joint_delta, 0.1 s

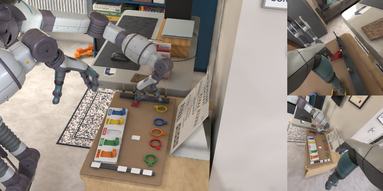R joints 82 91 -29 130 111 -74 -1, 477 -341 524, 0 0 -100, 72 70 0, 119, tips 21 -14 152, 30 130 154, 6 130 155. L joints 94 41 -89 71 -87 97 30, 724 337 49, 16 0 -99, 99 0 16, 85, tips 21 14 152, 21 -128 153, 9 -55 93. Torso joints 468. Camera 739 -1412 1230, -2 84 -55, 100 4 3

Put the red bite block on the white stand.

Rt500500500i500500500m500500500 L498501501501499497493500t500500501i500498500m500500500
